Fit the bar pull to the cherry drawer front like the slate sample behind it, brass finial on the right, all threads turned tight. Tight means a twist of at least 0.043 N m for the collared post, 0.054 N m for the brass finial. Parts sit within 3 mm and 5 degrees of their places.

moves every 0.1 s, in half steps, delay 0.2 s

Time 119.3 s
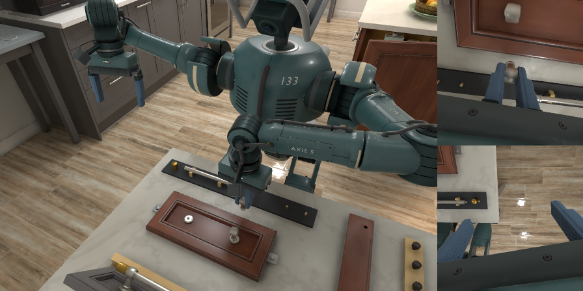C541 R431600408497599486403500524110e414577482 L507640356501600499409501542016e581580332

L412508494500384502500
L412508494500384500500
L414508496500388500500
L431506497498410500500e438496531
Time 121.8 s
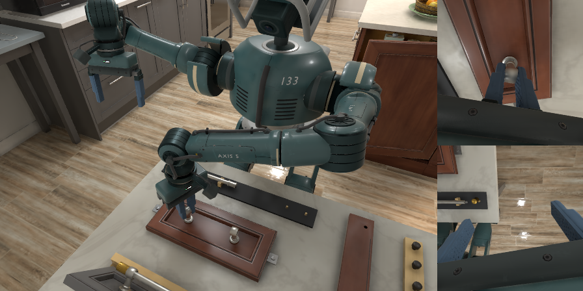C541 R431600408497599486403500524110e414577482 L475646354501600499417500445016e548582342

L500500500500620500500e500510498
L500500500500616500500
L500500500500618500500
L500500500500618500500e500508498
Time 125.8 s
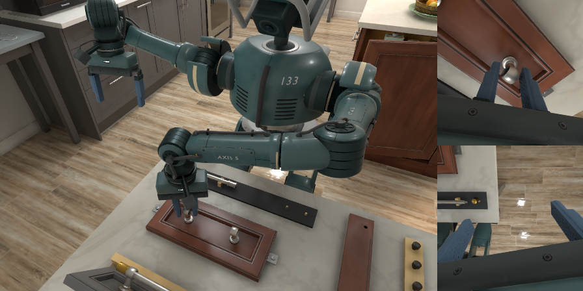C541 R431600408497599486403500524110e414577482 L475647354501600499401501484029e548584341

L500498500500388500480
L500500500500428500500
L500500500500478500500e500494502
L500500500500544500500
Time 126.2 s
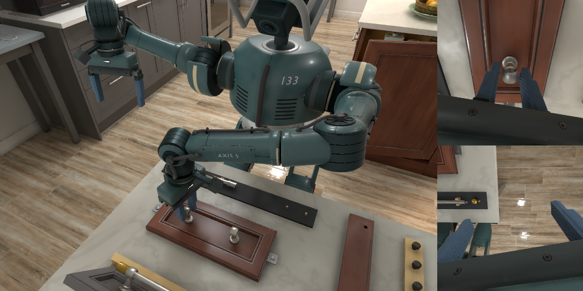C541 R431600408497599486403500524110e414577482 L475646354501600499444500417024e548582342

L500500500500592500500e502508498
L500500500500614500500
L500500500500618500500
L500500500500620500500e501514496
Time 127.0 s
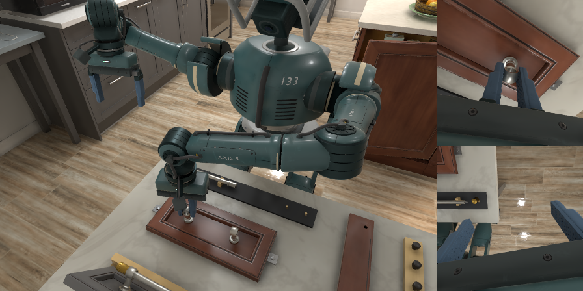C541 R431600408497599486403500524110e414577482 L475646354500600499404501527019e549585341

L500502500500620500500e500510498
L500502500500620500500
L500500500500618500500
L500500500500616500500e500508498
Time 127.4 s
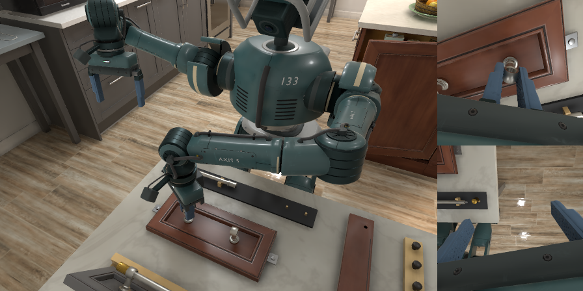C541 R431600408497599486403500524110e414577482 L475646354500600499458501591019e549587340

L500502500500618500500
L500502500500618500500
L500502500500618500500e498506500
L500502500500618500500
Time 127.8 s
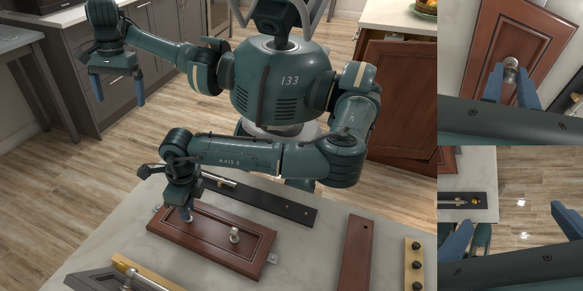C541 R431600408497599486403500524110e414577482 L475646354500600499540501591019e549589340

L500502500500620500500
L500502500500620500500e502508498
L500502500500620500500
L500502500500620500500
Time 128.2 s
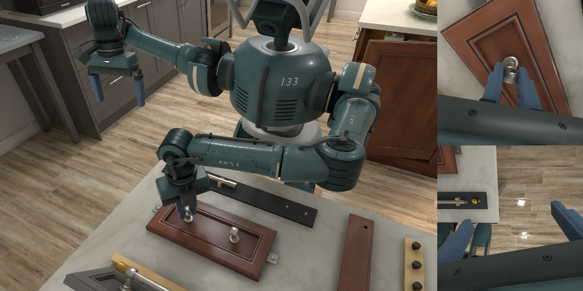C541 R431600408497599486403500524110e414577482 L475646354500600499595500530019e549591340

L502502500500610500510e498502500
L502502500500570500500
L500500500500530500500
hold
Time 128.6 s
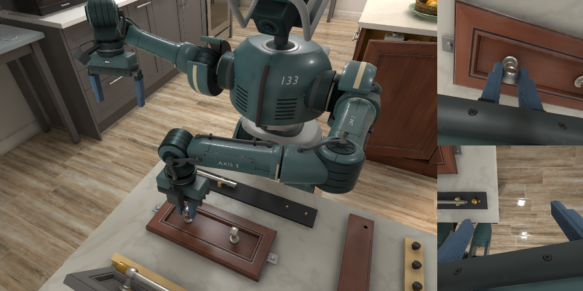C541 R431600408497599486403500524110e414577482 L475647354500600499588499452026e549592339

hold
hold
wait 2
L500500500500452500500
L500500500498404500500
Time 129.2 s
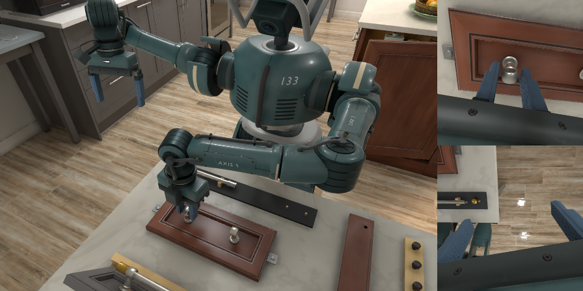C541 R431600408497599486403500524110e414577482 L475647354500600499585499447029e549592339

L502500500498382500500e502494500
L500500500500382500500
L500500500500380500500e498488502
L500500502500380500500
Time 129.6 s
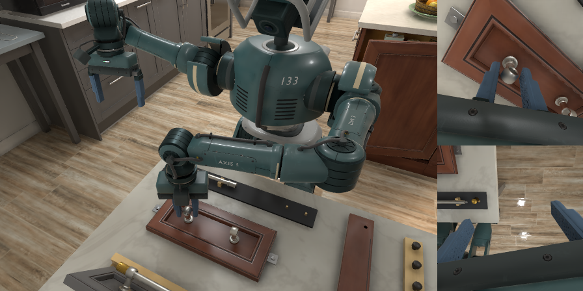C541 R431600408497599486403500524110e414577482 L475647354500600498600500509029e549592339

L500500502500382500500
L500500500500382500500
L500500500500380500500e500488502
L498500500500380500500
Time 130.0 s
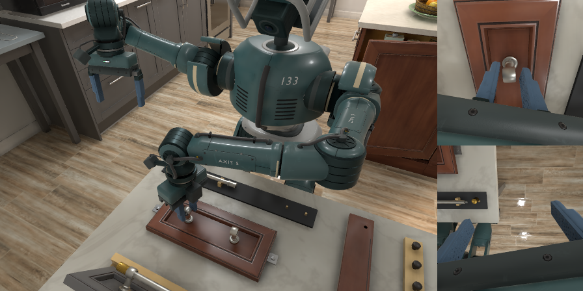C541 R431600408497599486403500524110e414577482 L475647354500600499567501575029e549590340

L498500500500382500500
L500500500500384500500e500490502
L500500500500382500500
L500498500500382502500
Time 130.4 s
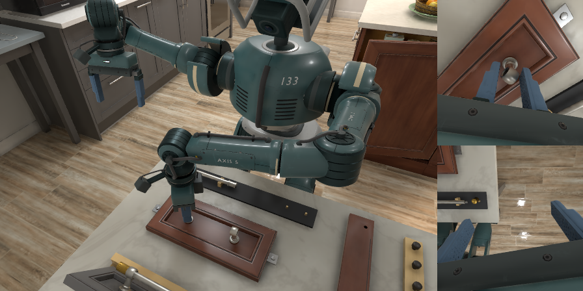C541 R431600408497599486403500524110e414577482 L475647354501600499476501597029e549589340

L500500500500382500500e500488502
L500500500500382500500
L498500500500380500500
L500500500500382500500e502490502
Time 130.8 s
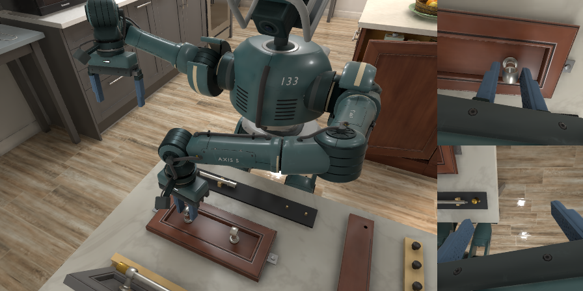C541 R431600408497599486403500524110e414577482 L475647354501600499411501546029e549586340

L500500498500382500500
L500500500500380500500e499484504
L500500500500380500500
L500500500500390500480
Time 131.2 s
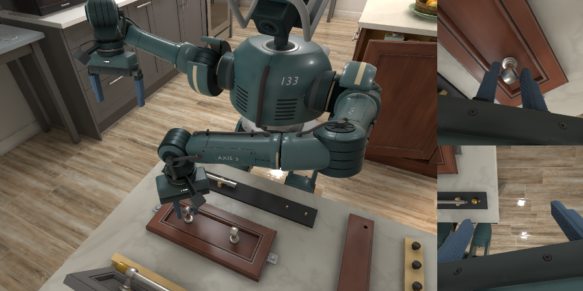C541 R431600408497599486403500524110e414577482 L475647354501600499407500463029e548584341

L500500500500428500500e501486504
L500500500500480500500
L500500500500542500500
L500500500500592500500
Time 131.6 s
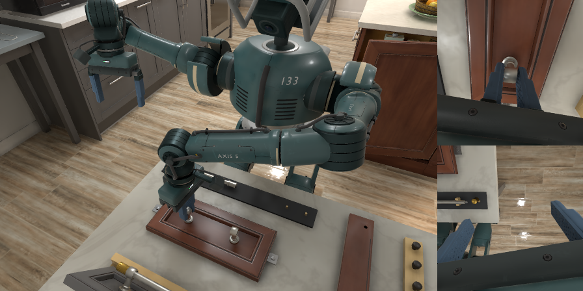C541 R431600408497599486403500524110e414577482 L475647354501600499446500416018e548581342

L500500500500614500500
L500500500500618500493e502508498
L500500500500620500500
L500500500500618500500
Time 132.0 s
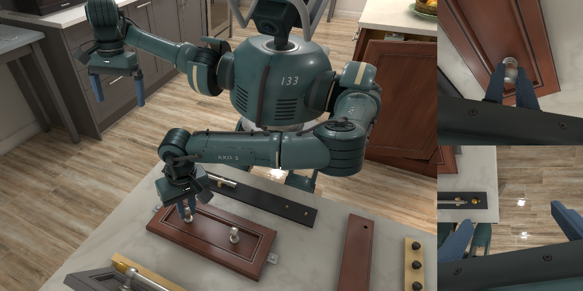C541 R431600408497599486403500524110e414577482 L475647354501600499407500464016e548584341

L500500500500618500500
L500500500500618500500e500508498
L500500500500616500500
L500500500500620500500
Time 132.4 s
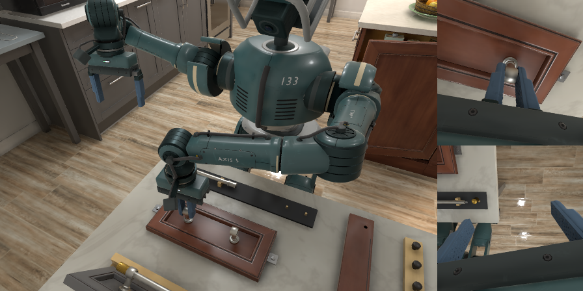C541 R431600408497599486403500524110e414577482 L475647354500600499411501546016e549586340

L500500500500618500500e500510498
L500500500500618500500
L500500500500616500500
L500500500500616500500e498504500
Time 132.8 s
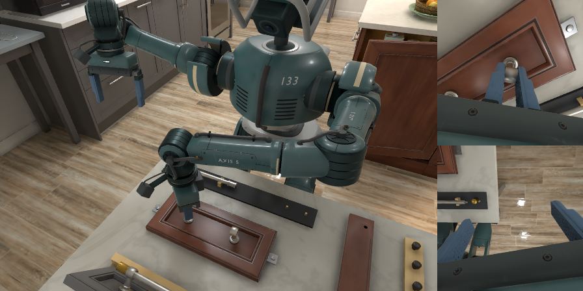C541 R431600408497599486403500524110e414577482 L475647354500600499468501595016e549588340

L500500500500618500500
L500500500500620500500
L500500500500620500500e502510498
L500500500500620500500
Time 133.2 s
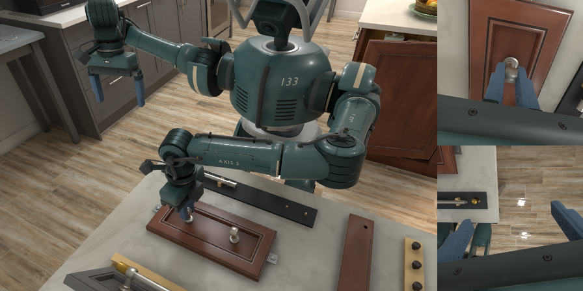C541 R431600408497599486403500524110e414577482 L475647354500600499558501581016e549590340

L500500500500618500500e498500500
L502500500500620500500
L502500500500618500500
L502500500500610500513
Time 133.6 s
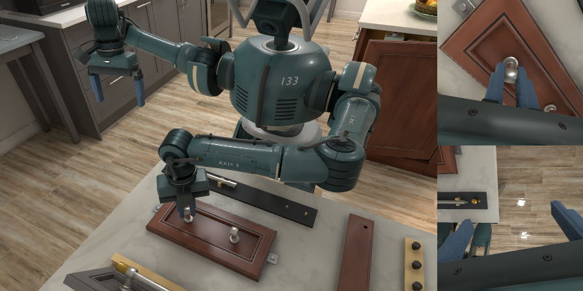C541 R431600408497599486403500524110e414577482 L475647354500600499600500509016e549592339

L502500500500572500500
L500500500500524500500
L500500500500458500500e496488503
L500500500500408500500
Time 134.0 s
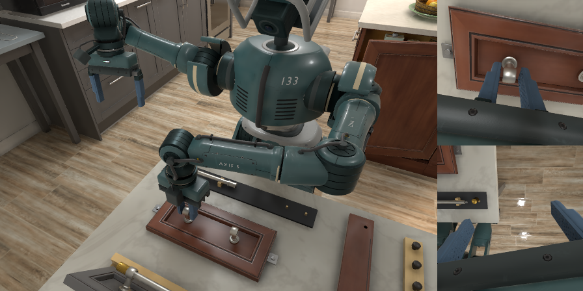C541 R431600408497599486403500524110e414577482 L475647354500600499585500448029e549593339

L500498500500384500500
L500500500500380500500
L500500500500382500500e500494500
L500500502500382500500
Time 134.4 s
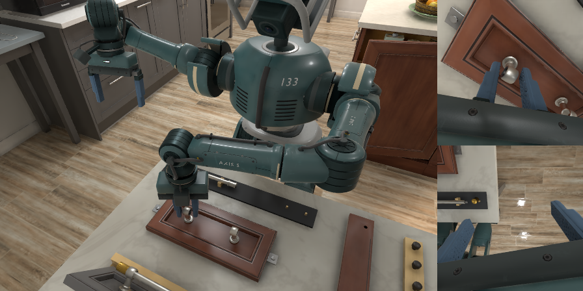C541 R431600408497599486403500524110e414577481 L475647354500600499600500509029e549592339

L500500500500382500500e496486503
L500502500500382500500
L500498500500382500500
L500500502500380500500
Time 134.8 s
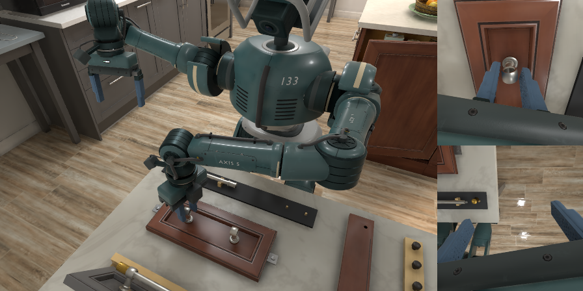C541 R431600408497599486403500524110e414577482 L475647354500600499558501581029e549590340

L498500500500382500500e498492502
L498500500500382500500
L500500500500382500500e500488502
L500500500500380500500
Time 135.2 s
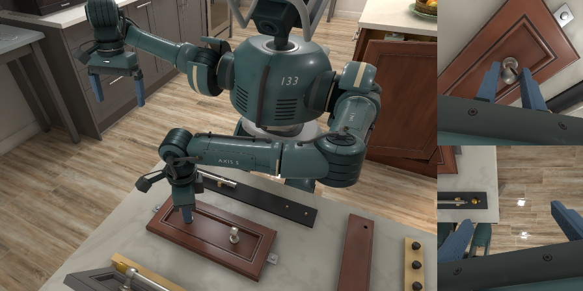C541 R431600408497599486403500524110e414577482 L475647354500600498477502597029e549589340

L500500500500382500500e502488502
L500500500500382500500
L500500500500382500500e501484504
L498500500500382502500
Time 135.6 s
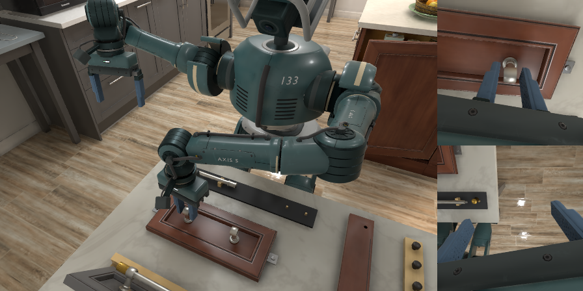C541 R431600408497599486403500524110e414577482 L475647354501600499411501546029e549587340

L498498498500384502500
L500500500500382500500e502490502
L500500500500382500500
L500500500500390500480e501484504
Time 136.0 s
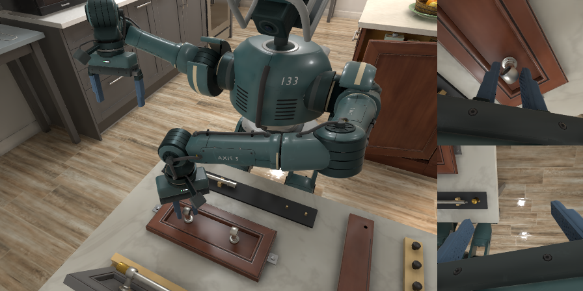C541 R431600408497599486403500524110e414577482 L475647354500600499407500463029e549584341

L502500500500428500500
L500500500500470500500
hold
hold
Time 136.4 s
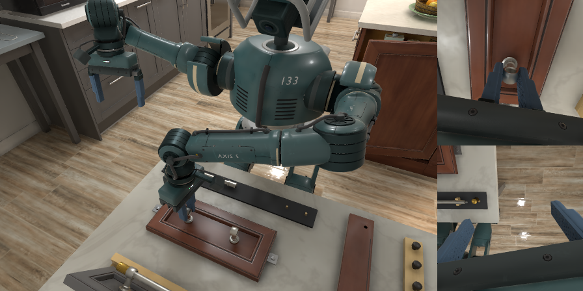C541 R431600408497599486403500524110e414577482 L475647354501600499448499415020e548582342

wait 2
L498500500500550500500
L498500500500598500500e502510498
L498500500500618500500
L500500500500618500500
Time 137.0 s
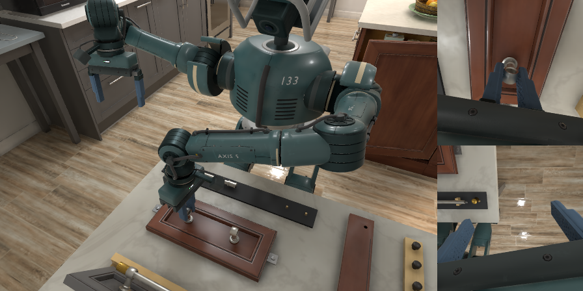C541 R431600408497599486403500524110e414577482 L475647354501600499438500421019e548582342

L500500500500618500500e501512496
L500500502500620500500
L500500502500618500500
L500500502500620500500e500510498
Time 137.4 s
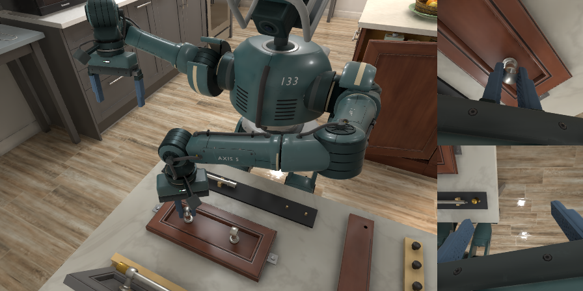C541 R431600408497599486403500524110e414577482 L475647354501600499401500484019e549585341

L500500502500620500500
L500500502500620500500
L500500502500618498500e500506500
L502500502500620498500
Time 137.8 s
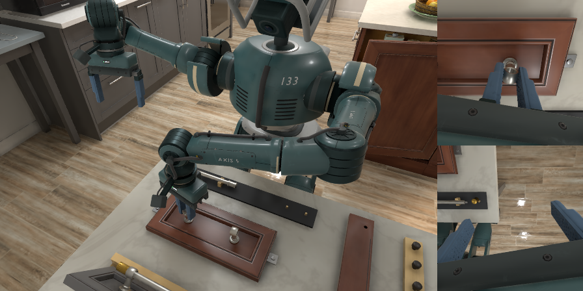C541 R431600408497599486403500524110e414577482 L475647354500600499431501572019e549587340

L502500500500618500500
L502500500500618498500e502510498
L502500500500618498500
L502500500500616498500e500502500
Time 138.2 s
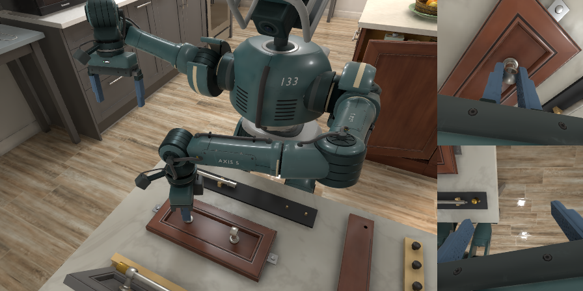C541 R431600408497599486403500524110e414577482 L475647354500600499510501600019e549590340

L502500500500618500500
L502500500500618500500
L502500500500616498500e500504500
L502500500500616498500
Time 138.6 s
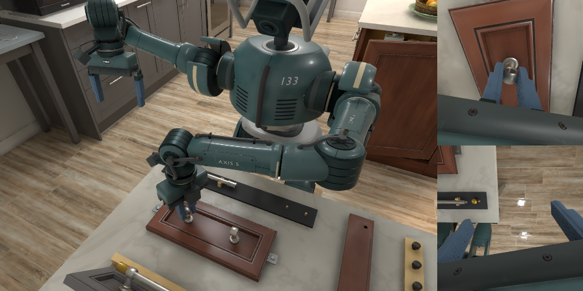C541 R431600408497599486403500524110e414577482 L475647354500600499582501558019e549591339

L502500498500616500500
L502500498500612500510e498502500
L502500498500572500500
L500500500500522500500
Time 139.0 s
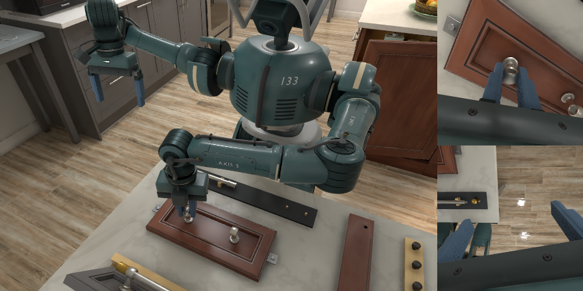C541 R431600408497599486403500524110e414577482 L475647354500600499597500477019e549593339

L500500500500458500500
L500500500500408500500
L500500500500384500500
L500500502500382500500e500490500
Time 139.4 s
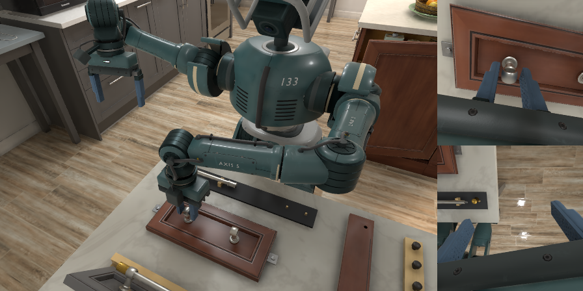C541 R431600408497599486403500524110e414577482 L475647354500600499587500452029e549592339

L500500502500382500500
L500500500500380500500
L500502500500382500500e498492502
L498500500500382500500
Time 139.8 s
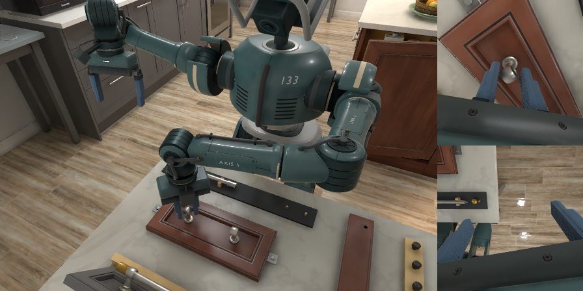C541 R431600408497599486403500524110e414576482 L475647354500600499595500531029e549591339

L498498500500382500500
L500498500500382500500e498490502
L500500500500380500500
L500500502500382500500
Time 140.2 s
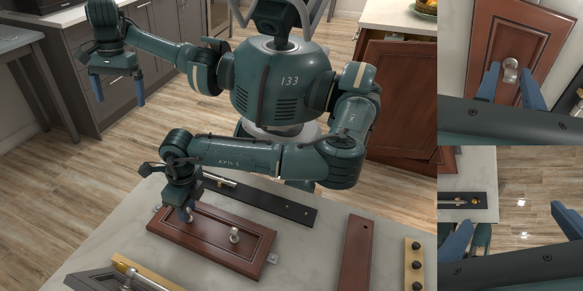C541 R431600408497599486403500524110e414577482 L475647354500600499530501595029e549590340

L500500500500384500500e498490502
L500500500500384500500
L498500500500382500500e501484504
L500500500500380500500
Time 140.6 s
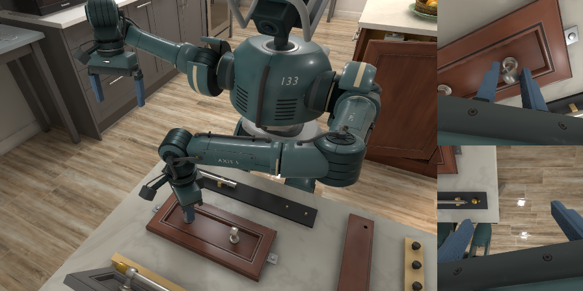C541 R431600408497599486403500524110e414577482 L475647354501600499447502585029e549588340

L500500498500380500500
L500500498500382502500
L500500500500380502500e500486502
L500500500500382500500
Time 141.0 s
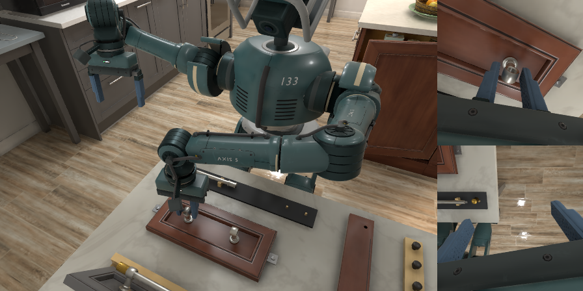C541 R431600408497599486403500524110e414577482 L475647354501600499401501516029e548586341

L500500500500382500500
L500500500500388500480e499484504
L500500500500426500500
L498498500500478500500
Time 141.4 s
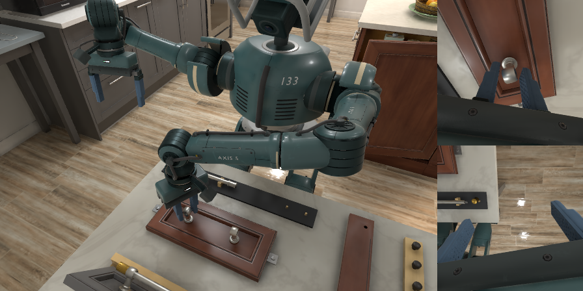C541 R431600408497599486403500524110e414577482 L475647354500600499423500436029e548584341

L500500500500542500500
L500500500500594500500
L500500500500616500500e501514496
L500500500500618500493
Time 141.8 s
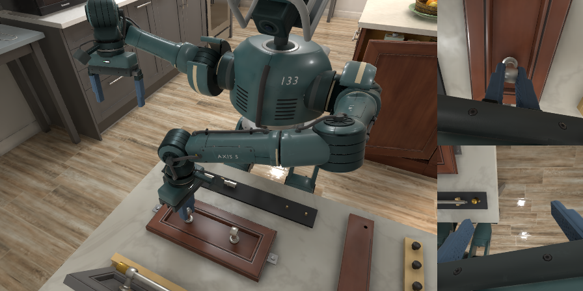C541 R431600408497599486403500524110e414577482 L475647354501600499438500422016e548582342

L500500500500618500500
L500500500500618500500e502510498
L500500500500618500500
L500500500500620500500
